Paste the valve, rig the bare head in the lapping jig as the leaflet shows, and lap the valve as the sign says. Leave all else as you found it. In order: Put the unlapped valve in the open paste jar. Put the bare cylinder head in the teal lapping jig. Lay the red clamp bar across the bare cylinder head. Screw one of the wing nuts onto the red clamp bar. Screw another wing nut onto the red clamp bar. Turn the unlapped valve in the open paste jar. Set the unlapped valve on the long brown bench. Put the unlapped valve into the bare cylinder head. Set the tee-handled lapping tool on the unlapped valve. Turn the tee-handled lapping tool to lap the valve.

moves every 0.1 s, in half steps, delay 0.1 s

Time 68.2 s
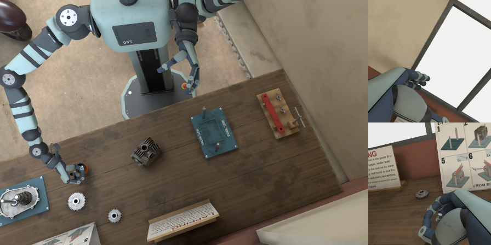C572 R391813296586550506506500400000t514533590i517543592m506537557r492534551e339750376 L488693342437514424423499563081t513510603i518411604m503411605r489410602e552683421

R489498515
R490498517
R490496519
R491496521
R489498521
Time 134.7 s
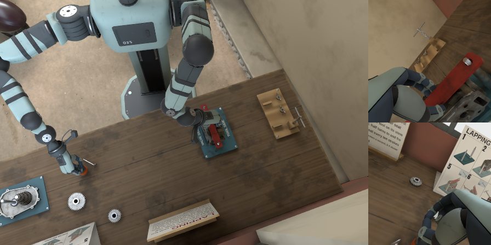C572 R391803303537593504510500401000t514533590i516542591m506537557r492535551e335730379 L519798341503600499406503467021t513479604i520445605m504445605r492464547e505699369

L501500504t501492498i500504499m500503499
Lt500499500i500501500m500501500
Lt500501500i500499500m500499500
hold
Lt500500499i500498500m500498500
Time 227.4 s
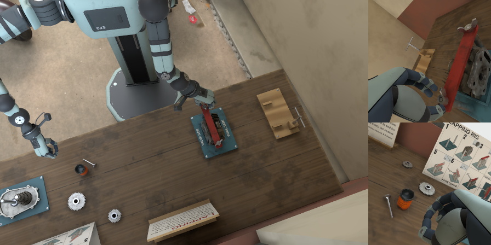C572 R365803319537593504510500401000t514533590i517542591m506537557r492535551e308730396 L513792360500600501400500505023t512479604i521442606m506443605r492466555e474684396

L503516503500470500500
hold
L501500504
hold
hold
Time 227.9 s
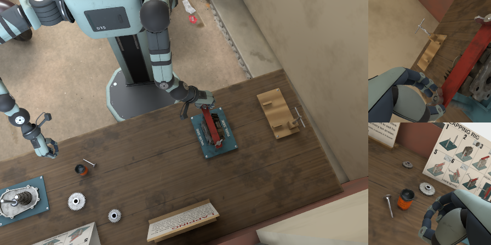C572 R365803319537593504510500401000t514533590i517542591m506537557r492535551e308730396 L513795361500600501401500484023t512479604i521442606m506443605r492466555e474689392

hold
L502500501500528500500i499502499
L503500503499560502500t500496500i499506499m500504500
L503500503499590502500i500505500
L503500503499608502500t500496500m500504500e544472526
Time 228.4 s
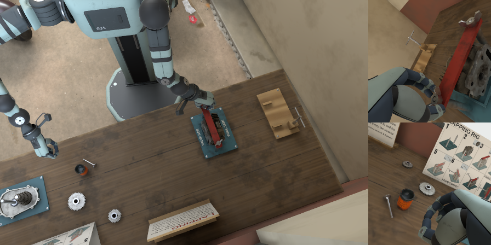C572 R365803319537593504510500401000t514533590i517542591m506537557r492535551e308730396 L513796360499600501402499522018t512476604i520447605m506446605r492466555e475686395

L503500503500608500500t500496500i500503500m500504500
L500500502498598500500i499500500m500504500e576480531
L500500500498590500500t500501500m500504500
L500500500500588500500m500505500
L500500502500586500500m500505500
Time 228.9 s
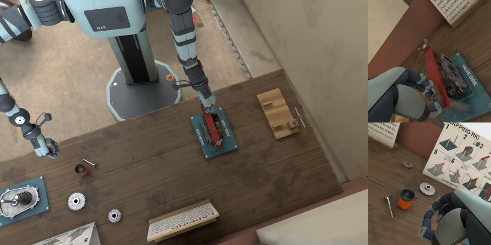C572 R365803319537593504510500401000t514533590i517542591m506537557r492535551e309730396 L513796360500600501447500585015t512475605i519445606m506450605r492466555e490681402

L500500502500588502500t500497499i501502499m500500499
L499500504500594502500t500490497i500506498m499502498r500500499
L499500504500602500500t501484496i500509498m499505497r500500497
L499500502498612500500t501483495i499510498m499507497
L498498500498622500500t501485495i499509497
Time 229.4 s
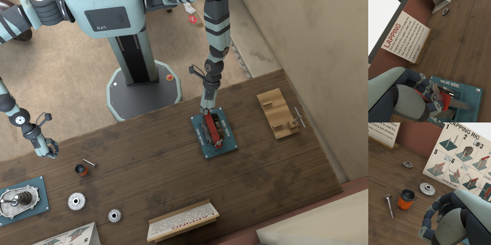C572 R366803319537593504510500401000t514533590i517542591m506537557r492535551e308730396 L513796360501600500537499593009t512471604i520447605m505453604r492466553e519687415

L496498501499626502500i499509497m500506497r500500498
L497498503500626500500t502486495i499510497m500505498r500500498
L497498503500620500500r500500498
L497498505502614500500t501486495r500500498
L498498507502598500500t501488496i498509497m500503499r500500498
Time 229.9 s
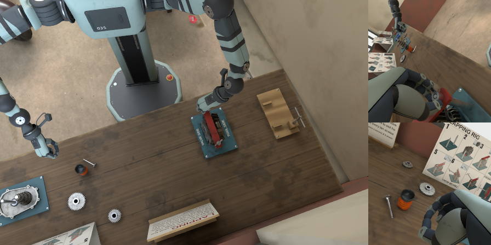C572 R365803319537593504510500401000t514533590i517542591m506537557r492535551e308730396 L513796359501600499598500521007t513471604i520447606m505455604r492466551e521696406

L499498506500580500500t500493498i499506498m500501499
L500488508500544502500t500497499i500503499m500501500r500499500
L502478508502506500500t501500500i501500500m500500499r500500501
L502466508500456500500t501500500m500500499
L502462508500410498500t500501500i500499500m500499500
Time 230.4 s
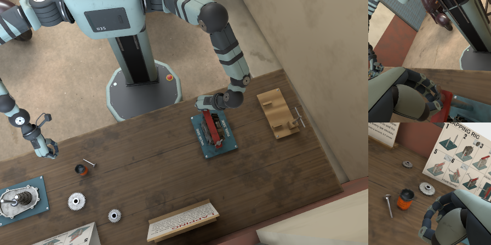C572 R365803319537593504510500401000t514533590i517542591m506537557r492535551e308730396 L513792359500600499599500485008t513471604i521446606m505454604r492466550e517699401

L501472506500382500500
L500484502500374500500t500504500i499497500m500493501r500500502
L500494500500374500500t500506501i499496500m500491501r500500504
L498498500500376500500i500497500m500491501r500500504
L499500502500376500500i500499500r500500503
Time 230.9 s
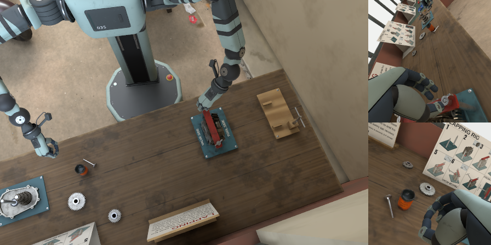C572 R365803319537593504510500401000t514533590i517542591m506537557r492535551e308730396 L513789360500600500567500574018t513476604i520443606m505447605r492466553e519687415

L500498502501376498500r500500502
L500496502500386498500t500501500e432466482
L500496502500400498500e424474467
L500498502500410498500
L500500502500412498500
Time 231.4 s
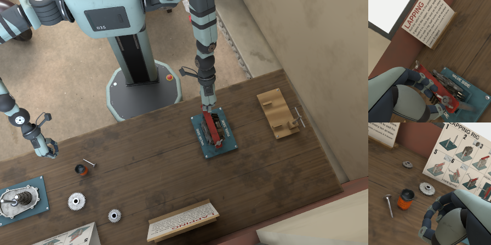C572 R365803319537593504510500401000t514533590i517542591m506537557r492535551e309730396 L513788361500600501474499597022t513478605i520443606m505443605r492466555e505677415

L498502500500410498500e392506444
L498502500500406500500e412518452
L502506501498394500500
L503512503498388499500
L502524501500390498500
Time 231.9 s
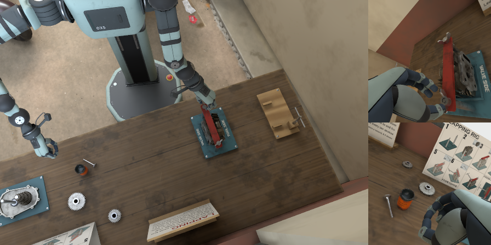C572 R365803319537593504510500401000t514533590i517542591m506537557r492535551e308730396 L513790360499600501410499544022t513478605i520443606m505443605r492466555e481679402

L500530502500406498500
L502528501500436500500
L502518501500472500500t500497500i500503500m501502500
L503508503500516500500t500494500i500506500m501505500
L501502506500556500500i500506500
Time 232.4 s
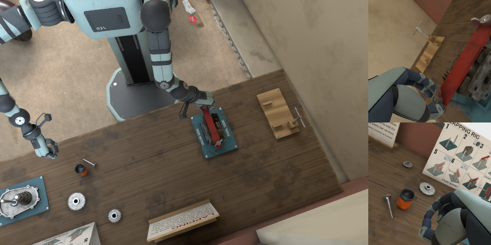C572 R365803319537593504510500401000t514533590i517542591m506537557r492535551e308730396 L513796360500600501400500493018t513476605i520445606m505445605r492466555e475689392

L503498503500592502500t500495500i500507500m500505500
L503498503500610502500t499500500i500507500m500505500
L503500503499608502500i500502499m500505500
L502502501499598502500m500506500e578480530
L500502502499590502500t500495499i499507498m500501499
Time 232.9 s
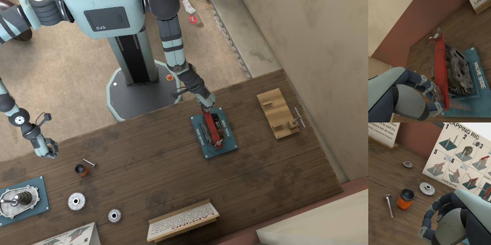C572 R365803319537593504510500401000t514533590i517542591m506537557r492535551e309730396 L513796360500600501430499572013t513475605i521448606m506452606r492466555e486682399

L499500502498586500500t501488497i498511498m499502499r500500499
L497500503498586500500t502481494i498514496m499504497r500500497
L499500502500588500500t503480493i497514495m499507496
L499500502500596502500i497514495
L499500502500604502500t504485495i497512496m500503499r500500498
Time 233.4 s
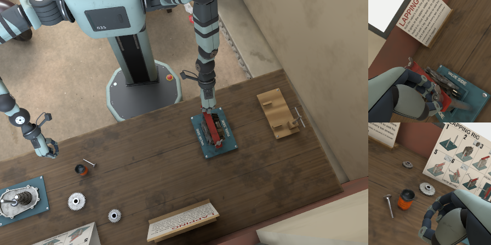C572 R365803319537593504510500401000t514533590i517542591m506537557r492535551e308730396 L513796360501600500492500600007t511472604i521450606m505455604r492466553e508682410

L497500503500614500500t504486496m500501500r500500498
L497500503500620500500t504485495m500502500r500500498
L497500503500624500500t504486495i498512496m500502499r500500498
L497500505500626500500t504484495i498513496r500500498
L499498504500620500500t504483494i497515494m500503498r500500498
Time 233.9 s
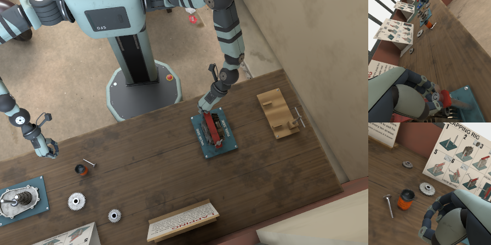C572 R365803319537593504510500401000t514533590i517542591m506537557r492535551e308730396 L513796359501600499588500548007t512472604i521450607m505455604r492466549e521694408

L499498506500612500500t504482493i496516494r500499498
L499498506502596500500t504483494i496515495
L499498506502578500500t503486495i497512496
L502488508t501495499i500505499m500501500
L502478508500502500500t499500500i501500500m500499500r500501501
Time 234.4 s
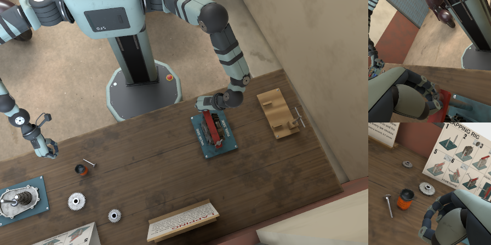C572 R365804319537593504510500401000t514533590i517542591m506537557r492535551e308730396 L513796359500600499597500475007t512471604i520448607m505454604r492465548e517703398

L502466508500450500500t500501500
L502462508500406498500i500500499m500499500
L501470506500382498500t500502500i500499499
L500484502500376500500t500503500i499497499m500496500r500500501
L500494498500374500500t500506500i499494499m500492500r500500504
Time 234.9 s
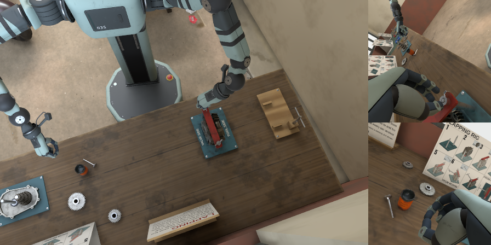C572 R365803320537593504510500401000t514533590i517542591m506537557r492535551e308730396 L513789361501600499592499539010t512473605i521448606m505453604r492466549e519692408

L500498500502374500500t501506500m500491501r500500505
L499498502502376500500t501504500
L499498502500378498500r500500503
L500498502498388499500m500498500r500500502e436468485
L500498502498402499500e427478471
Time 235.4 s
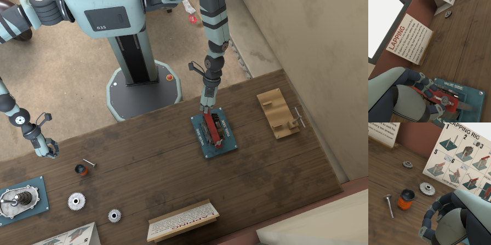C572 R365803319537593504510500401000t514533590i517542591m506537557r492535551e309730396 L513789360500600501497499600023t513478604i520442606m505444605r492466554e509679416

L500498502500408498500i500501500
L500500500500410498500
L500500500500410498500e398506445
L500502500500406500500
L502506501500394500500e422530449
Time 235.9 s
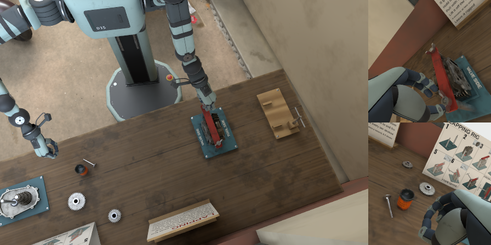C572 R365803319537593504510500401000t514533590i517542591m506537557r492535551e309730396 L513789360500600501426499567023t513479604i520443606m505443605r492466555e484678404

L503514503500388498500
L500524502500392498500
L500532502500408498500
L500528502500438500500
L503516503500468500500
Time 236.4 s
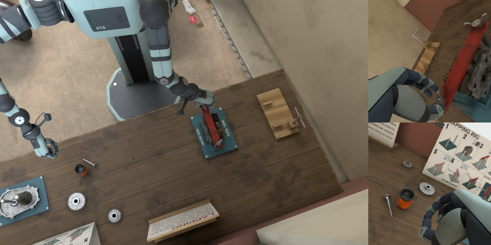C572 R365803319537593504510500401000t514533590i517542591m506537557r492535551e309730396 L512794360500600501400500493023t513479604i520443606m505443605r492466555e475687394

L503506503498488500500
hold
hold
hold
L502500501500528500500t500497500i500503500m500502500
